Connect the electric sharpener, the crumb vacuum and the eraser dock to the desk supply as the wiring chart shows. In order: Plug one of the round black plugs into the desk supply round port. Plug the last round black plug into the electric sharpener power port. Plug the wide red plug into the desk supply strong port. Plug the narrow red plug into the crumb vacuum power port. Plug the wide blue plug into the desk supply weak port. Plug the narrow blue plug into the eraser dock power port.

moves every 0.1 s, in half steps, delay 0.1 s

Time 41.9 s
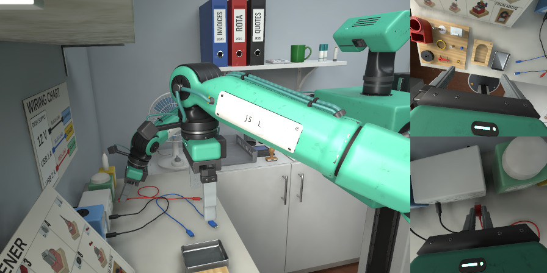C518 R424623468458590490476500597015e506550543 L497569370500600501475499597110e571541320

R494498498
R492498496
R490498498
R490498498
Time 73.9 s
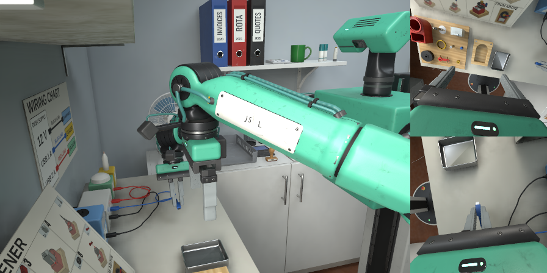C518 R471618451505594465401500487011e509559555 L497569370500600501475499597110e571542320

R434504608508566500500e528484560
R434504606504566500500e526490552
R432504608502568500500e528500552
R432502610500568500500e528502548
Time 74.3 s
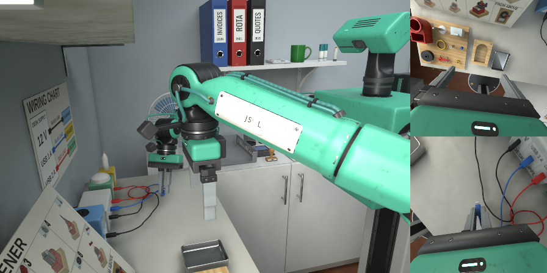C518 R456619474488595471407500537011e516557568 L497569370500600501475499597110e571541320

R434504610496566502500e528500544
R434504610496566504500e526500538
R436502610494568506500e526500536
R434502608494566508500
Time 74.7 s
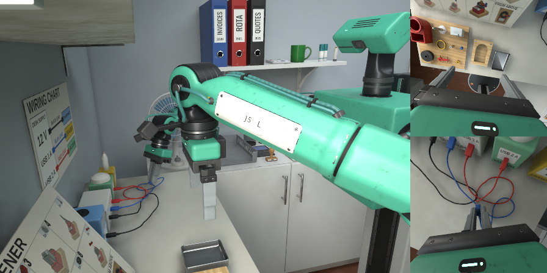C518 R441620499472593477437500578011e522557578 L497569371500600501475499597110e571542320

R424504600494562510500
R414508584496556510500
R408512548498538508500
R412512512500520506500e456510440
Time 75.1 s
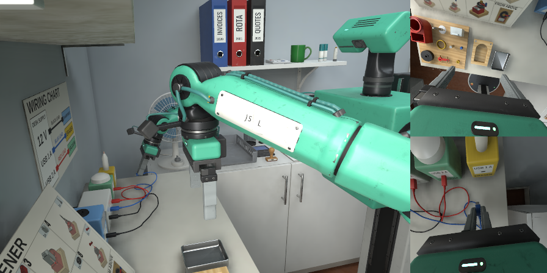C518 R423622517460591488472501596011e521559577 L497569371500600501475499597110e571542320

R434510494500510502500e462504442
R458504490
R482498492
hold
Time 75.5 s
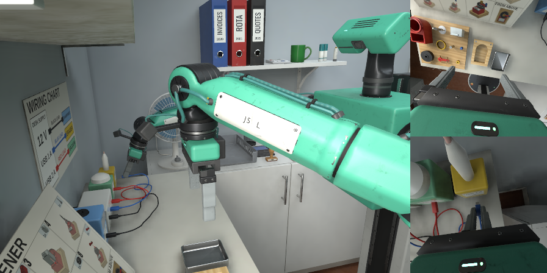C518 R412624516458590490476500597011e516560569 L497569371500600501475499597110e571542320

hold
R502498498
hold
R498498496
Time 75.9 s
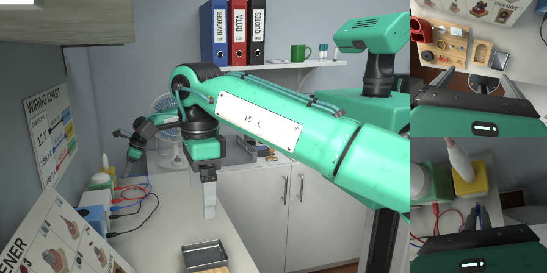C518 R412624515458590489476500597011e516560568 L497569371500600501475499597110e571542320

R496496496
R496496494
R496498494
R494498496
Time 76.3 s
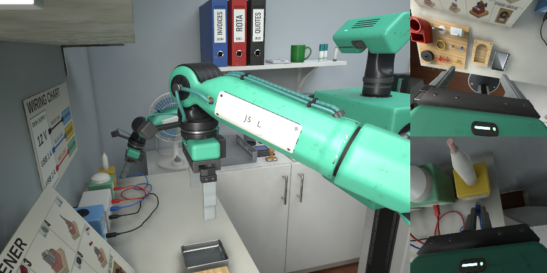C518 R411624515458590489476500597011e515560567 L497569371500600501475499597110e571542320

R494496496500500502500
R494498496
R492498496
R492498498
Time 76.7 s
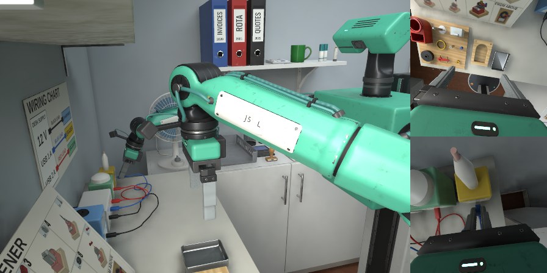C518 R409624514458590489476500597011e514560565 L497569371500600501475499597110e571542320

R490498498
R488498498
R486498496
R484498496
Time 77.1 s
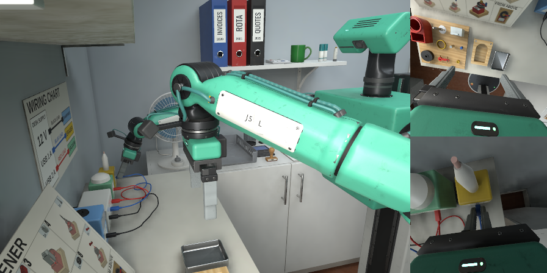C518 R407623514458590489476500597011e512561562 L497569371499600501475499597110e571542320

R486498496
R502498500500500502500
hold
hold
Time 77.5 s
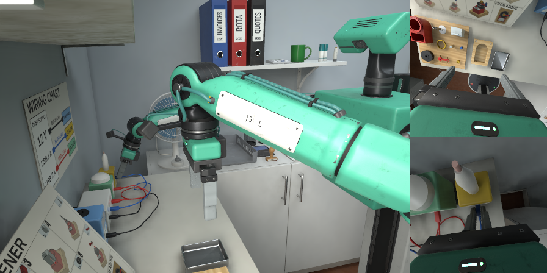C518 R407623514459590490476500597011e513561563 L497570371500600501475499597110e571542321

R500498498
hold
hold
R502498500500500500500
hold
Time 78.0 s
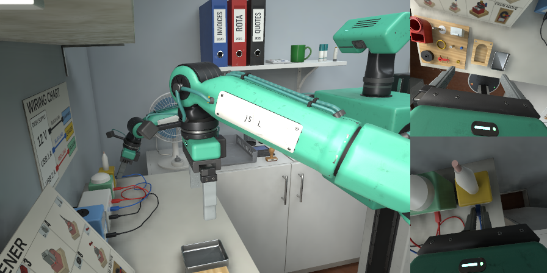C518 R407623514459591490476500597011e512561563 L497569371500600501475499597110e571542320

hold
hold
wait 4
R504498500500500500523
hold
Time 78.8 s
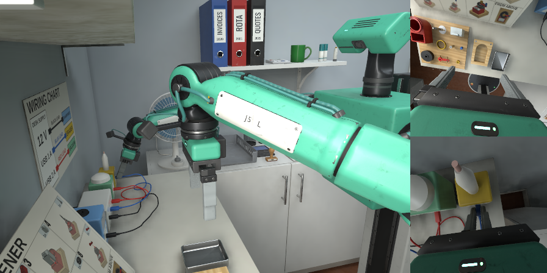C518 R407623514459591490476500597013e513561563 L497569371500600501475499597110e571542320

R502496500
hold
R504492498
R510478500500500502500
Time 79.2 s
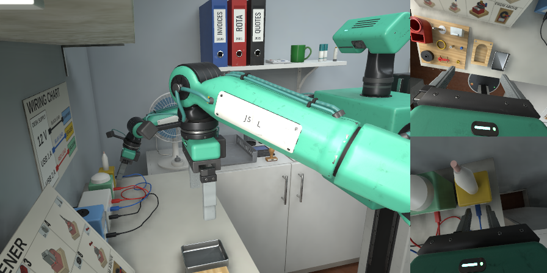C518 R407623514459591490476500597034e513561563 L497569371500600501475499597110e571542320

R520460504
R546444510500500502500
R570434516
R588430522e546468566
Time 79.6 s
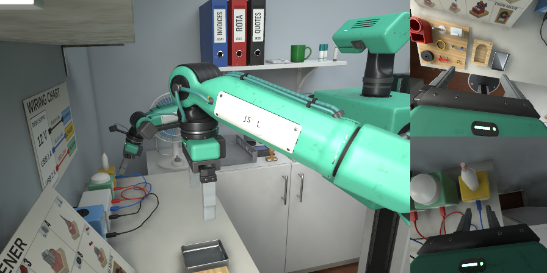C518 R414615515458590490476500597034e518556573 L497569371500600501475499597110e571542320

R594430522e552472566
R588436520e550480558
R576446518e542482544
R556460512e530490530
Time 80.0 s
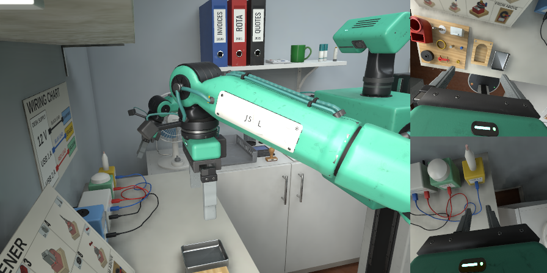C518 R432601520457590490476500597034e530551586 L497569371500600501475499597110e571542320

R536474508
R518486502
hold
hold
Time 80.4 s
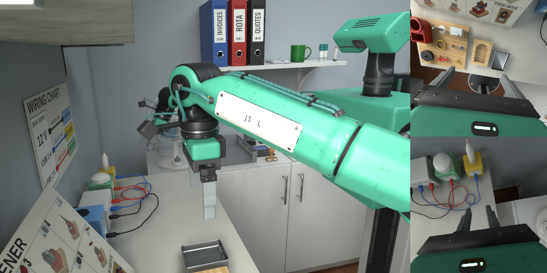C518 R438596521458590490476500597034e533550589 L497569371500600501475499597110e571542320

hold
hold
hold
hold
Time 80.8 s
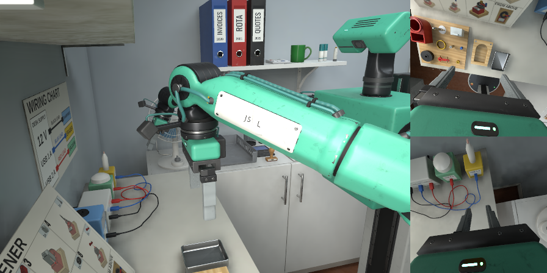C518 R438596521458590490476500597034e533550589 L497569371500600501475499597110e571542320

hold
hold
hold
hold
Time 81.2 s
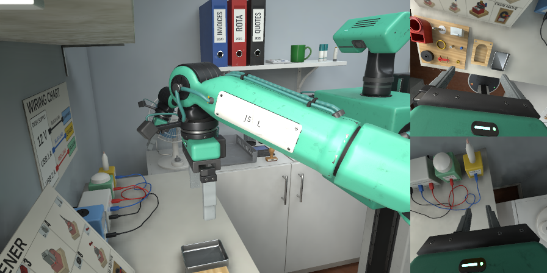C518 R438596521458590490476500597034e533550589 L497569371500600501475499597110e571542320

done
